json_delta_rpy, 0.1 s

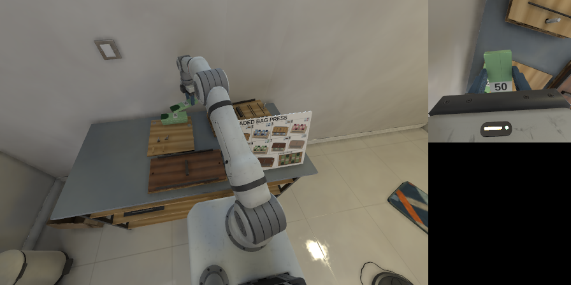R 767 146 175, 1 1 -100, -90 -43 -1, 49. Base. Head -10 53. Camera -4 137 755, 59 -11 -80, -18 -98 0

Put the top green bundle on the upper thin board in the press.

{"arm": {"position": {"x": -3.8, "y": -20.4, "z": 0.2}, "rotation": {"roll": 0.0, "pitch": 0.0, "yaw": 10.5}, "grip": 0.44}}
